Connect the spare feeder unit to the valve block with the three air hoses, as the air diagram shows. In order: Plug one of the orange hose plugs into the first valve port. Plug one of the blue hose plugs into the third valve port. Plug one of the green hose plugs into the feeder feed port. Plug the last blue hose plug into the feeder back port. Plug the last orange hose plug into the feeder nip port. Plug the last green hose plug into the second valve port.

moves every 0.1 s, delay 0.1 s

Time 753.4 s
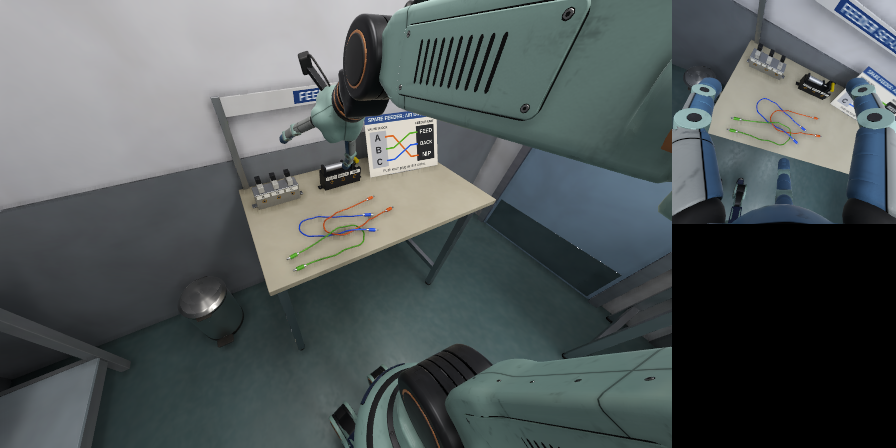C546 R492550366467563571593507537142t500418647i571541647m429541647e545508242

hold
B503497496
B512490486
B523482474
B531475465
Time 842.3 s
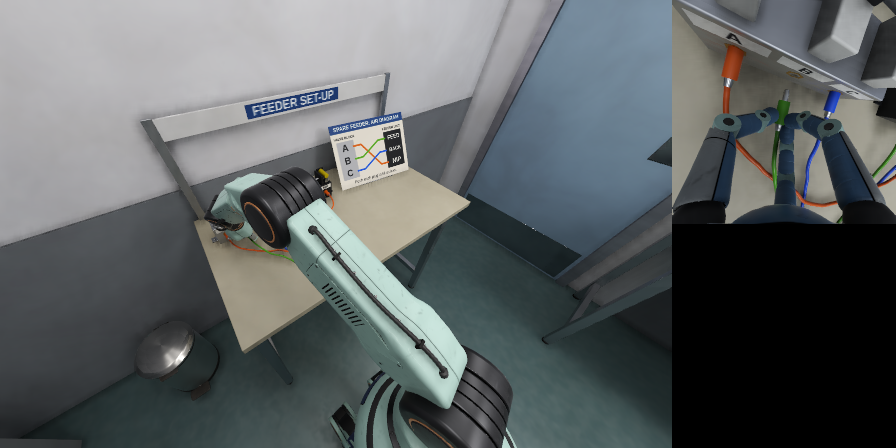C546 R415657392489588547590489542007t500484646i504507644m493508644e480557315

hold
R499501501
R497501505502503501500
R495501508504505503500
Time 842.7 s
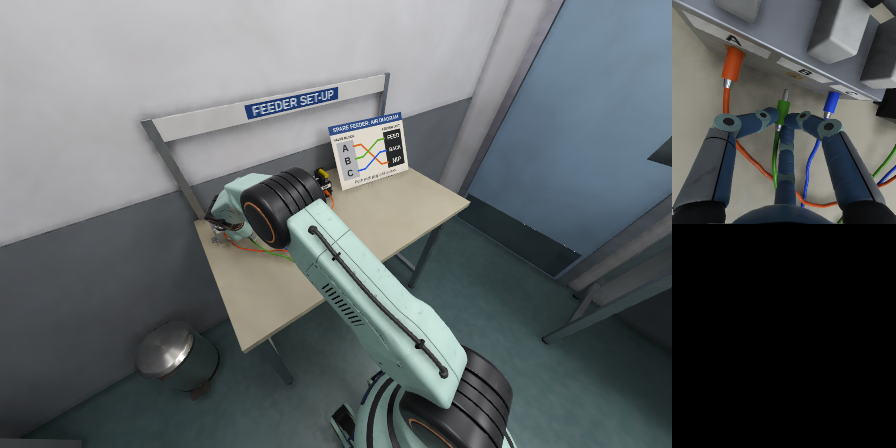C546 R415657392489587547591490541007t500484646i504507644m493508644e479557315

R495502507503504502500
R497501505
R497500505
R498500504
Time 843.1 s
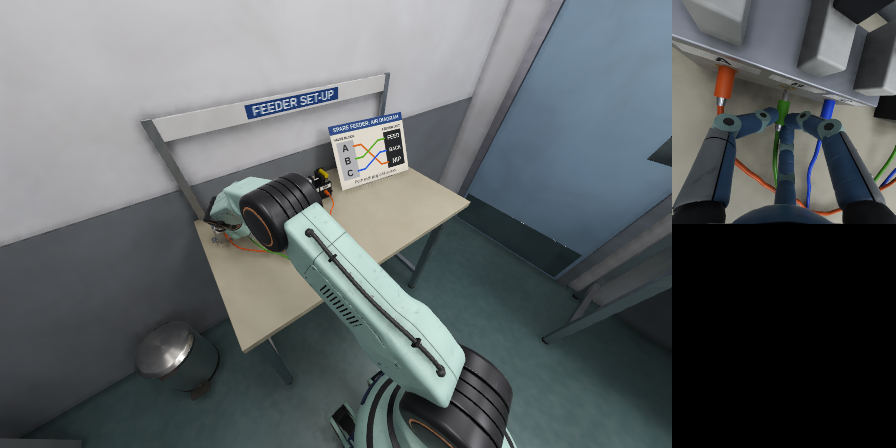C546 R413657395489586551593490536007t500484646i504507644m493508644e478560316

R498500504
R497500504t500524486i477482478m524482479
R497500504t500526484i474481475m527480476
R497500504t500529481i472479470m530479471
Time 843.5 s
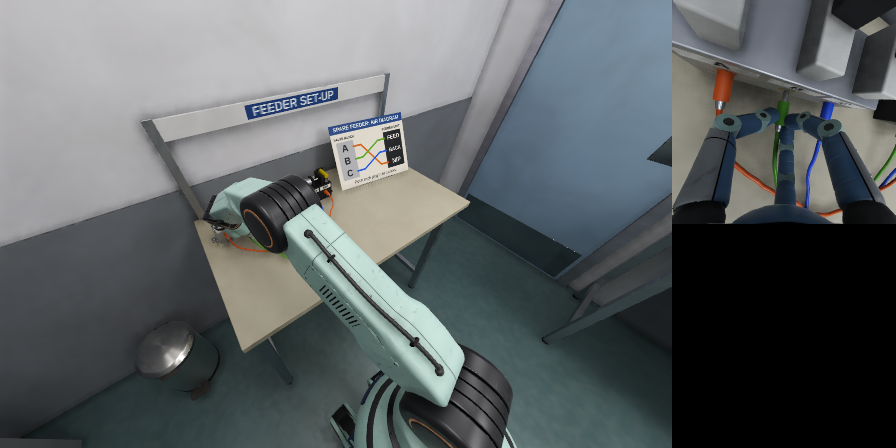C546 R413657396489586550593490536007t500485645i504507644m493509644e477561317

hold
Ri472479471
Rt500528482
R499500502
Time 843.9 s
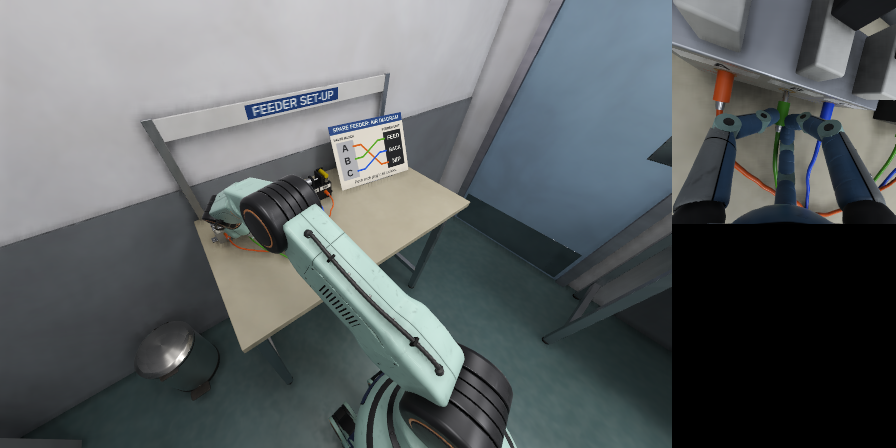C546 R413657396489586550593490536007t500485645i503507644m493509644e477561317

R501500499
R503501496
R504501494t500526484i474480474m527480475
R503500495t500520489i479483481m521483482
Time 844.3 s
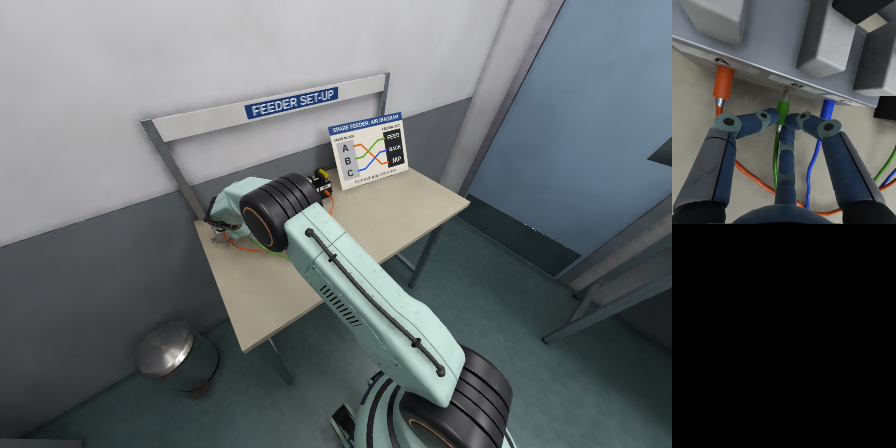C546 R414657395489585551593490536007t500485645i504507644m493509644e478560316

R501499498i480484482m520483483
hold
hold
R500501501
R500502501
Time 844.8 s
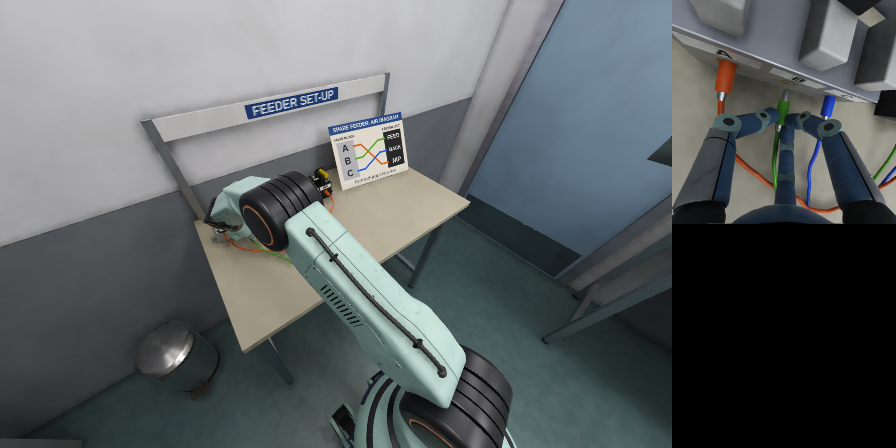C546 R414657394489585551593490536007t500485645i504507644m493508644e479558316

R498501503
R497500504
R497500504499500500500
R498500504
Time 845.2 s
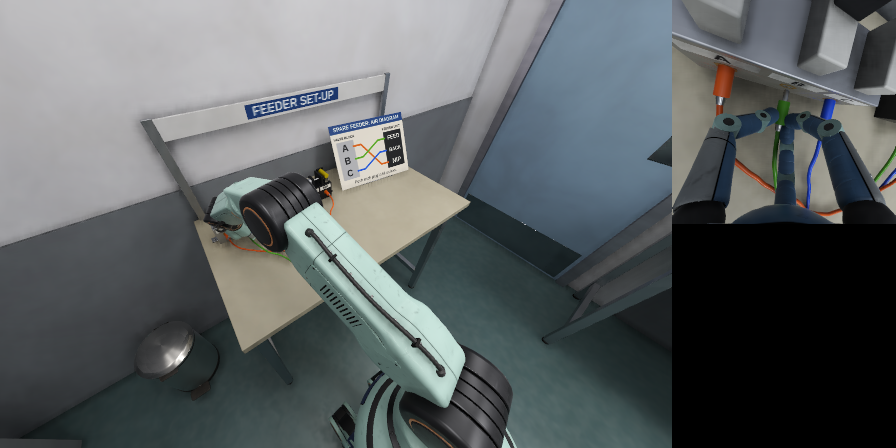C546 R413657395489585551593490536007t500485645i504507644m493508644e478560316

R498500504
R497500504t500522488i479483480m522483481
R497500504t500525485i476481476m526481477
Rt500527483i473479473m529479473
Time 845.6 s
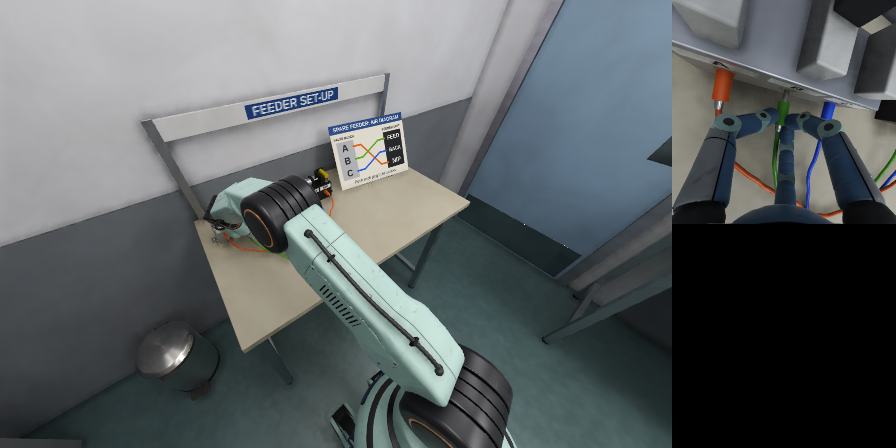C546 R413657397489586550593490537007t500485645i503507644m492509645e477562317

Rt500528481i472479470m530478471
Rt500528482
hold
R499500501
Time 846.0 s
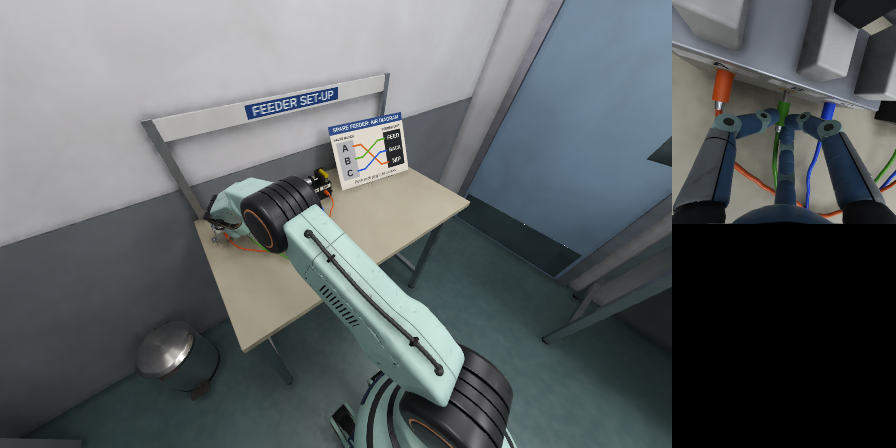C546 R413657397489586550593490537007t500486645i503507644m492509644e477562317

R501500499
R503500496
R504500494t500526484i474480474m527480475
R503500495t500520489i480483481m521483482
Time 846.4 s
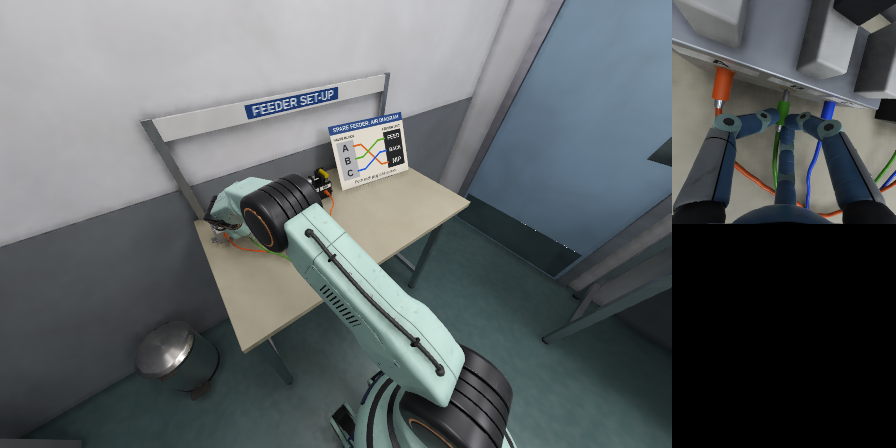C546 R414657395489586550593491537007t500485645i503507644m493509644e478560316

Ri480483482m521483483
hold
hold
R499497500
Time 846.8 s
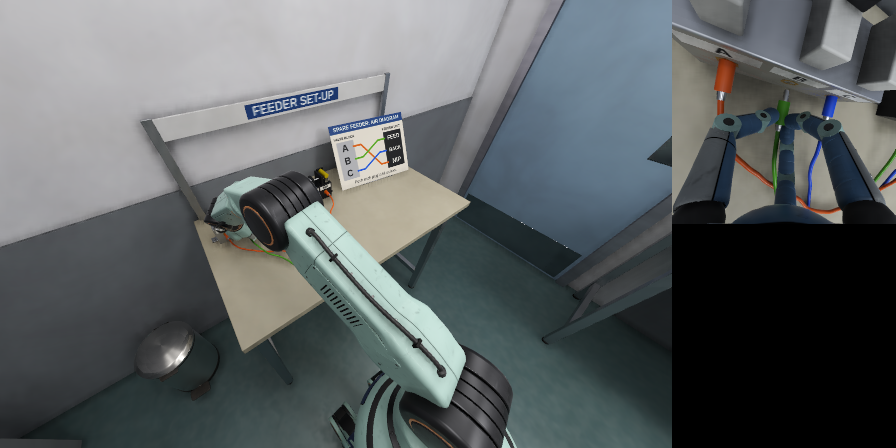C546 R414658394489586550593491537007t500485645i504507644m493509645e478559316

R498495501
R498496502
R497499504
R497500504
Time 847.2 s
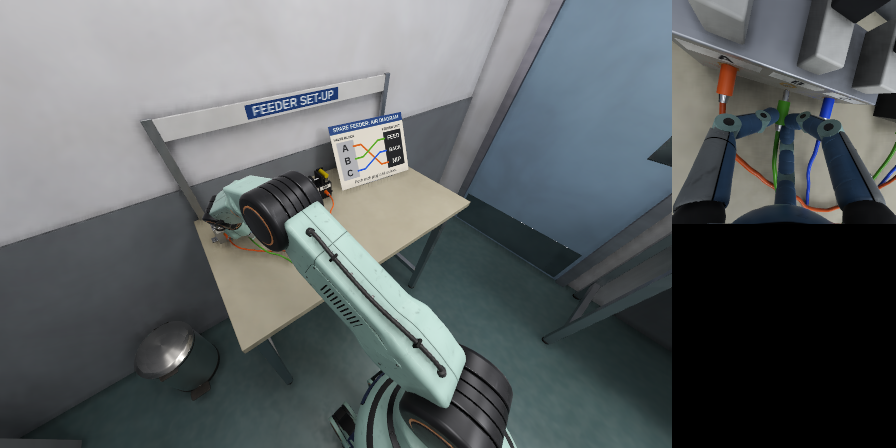C546 R413656395489586550593491537007t500485645i504507644m493509645e478559316

R497500504
R498500504
R498501504
hold
